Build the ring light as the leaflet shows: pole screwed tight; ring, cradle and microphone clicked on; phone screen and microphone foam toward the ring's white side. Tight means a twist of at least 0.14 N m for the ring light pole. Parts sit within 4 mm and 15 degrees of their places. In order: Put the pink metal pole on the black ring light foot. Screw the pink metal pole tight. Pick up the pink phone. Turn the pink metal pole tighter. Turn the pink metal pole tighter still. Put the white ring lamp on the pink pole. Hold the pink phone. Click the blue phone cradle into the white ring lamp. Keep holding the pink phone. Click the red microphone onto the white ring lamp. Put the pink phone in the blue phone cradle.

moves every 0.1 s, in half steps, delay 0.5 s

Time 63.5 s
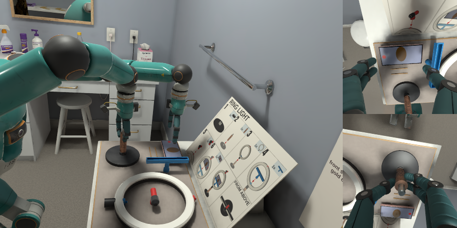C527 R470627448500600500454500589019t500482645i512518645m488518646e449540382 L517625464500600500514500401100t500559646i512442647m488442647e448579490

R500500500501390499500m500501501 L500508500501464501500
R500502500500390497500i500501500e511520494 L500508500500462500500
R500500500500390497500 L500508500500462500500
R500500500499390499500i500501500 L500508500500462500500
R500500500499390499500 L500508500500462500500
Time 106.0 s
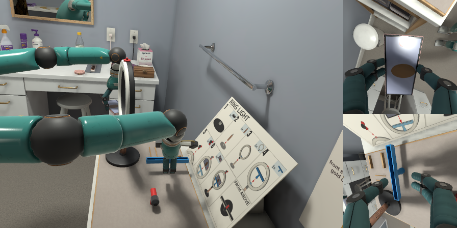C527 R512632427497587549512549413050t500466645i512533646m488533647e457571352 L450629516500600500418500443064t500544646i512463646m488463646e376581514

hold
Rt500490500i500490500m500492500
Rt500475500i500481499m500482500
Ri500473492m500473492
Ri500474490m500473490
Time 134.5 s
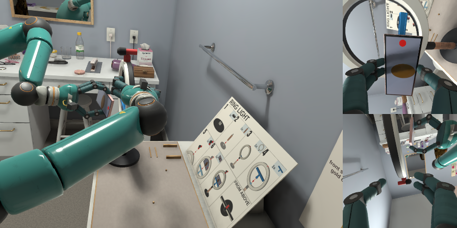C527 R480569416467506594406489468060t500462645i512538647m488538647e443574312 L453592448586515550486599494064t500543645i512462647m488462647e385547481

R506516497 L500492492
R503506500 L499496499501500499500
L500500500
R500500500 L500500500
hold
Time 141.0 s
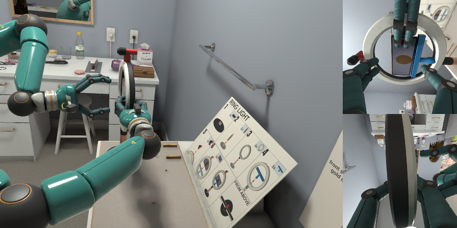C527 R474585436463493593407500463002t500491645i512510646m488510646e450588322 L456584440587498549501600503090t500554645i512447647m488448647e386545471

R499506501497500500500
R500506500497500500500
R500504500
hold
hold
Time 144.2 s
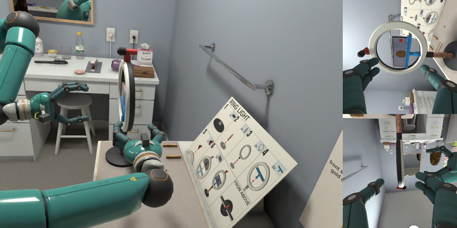C527 R485589400470500595405500470067t500457645i512542647m488542647e439578306 L440589432587498549501600503090t500554645i512447647m488448647e386542459

hold
hold
hold
hold
hold
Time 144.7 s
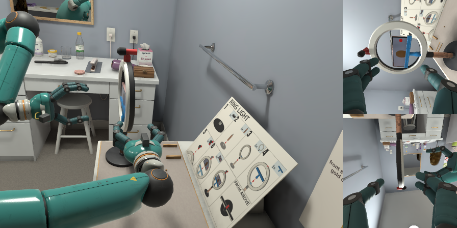C527 R485589400470500595405500470067t500457645i512542647m488542647e439578306 L441589432587498549501600503090t500554645i512447647m488448647e386542459

done
